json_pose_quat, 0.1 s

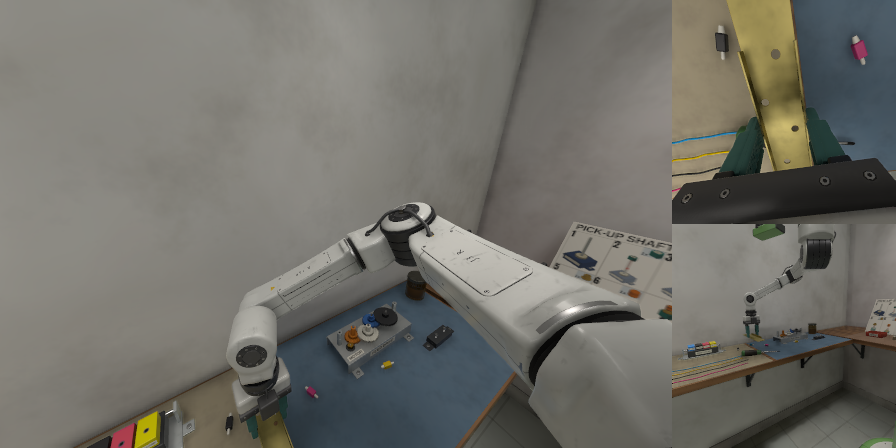R 763 -39 988, 1 0 -100, -39 -92 0, 49. Base. Camera 493 117 1531, 51 -78 -37, -84 -55 0
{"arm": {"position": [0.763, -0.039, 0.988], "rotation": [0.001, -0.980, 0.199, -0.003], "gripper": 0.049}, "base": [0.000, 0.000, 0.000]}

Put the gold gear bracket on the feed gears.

{"arm": {"position": [0.755, -0.094, 0.992], "rotation": [-0.001, -0.996, 0.087, -0.001], "gripper": 0.039}}
